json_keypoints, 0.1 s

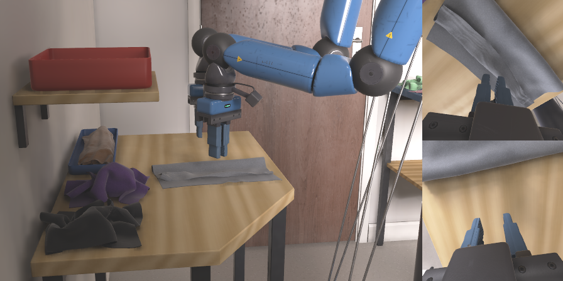R 452 -193 66, 0 10 -99, 100 5 1, 35. L 451 -22 65, 2 -2 -100, -79 -61 0, 11. Base. Camera 614 1100 402, -13 -96 -27, -99 13 0
{"right": {"points": [451.5, -205.2, 184.9, 424.3, -194.1, 65.4, 478.9, -191.6, 65.7]}, "left": {"points": [448.9, -20.2, 185.3, 438.6, -31.9, 65.3, 463.5, -12.9, 65.4]}, "base": [0.0, 0.0, 0.000]}

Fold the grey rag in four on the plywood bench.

{"right": {"points": [452.5, -217.2, 185.1, 424.6, -206.3, 65.8, 479.1, -203.7, 65.7]}, "left": {"points": [451.6, -26.9, 185.6, 441.6, -38.1, 65.7, 462.2, -17.1, 65.6]}, "base": [0.0, 0.2, 0.000]}
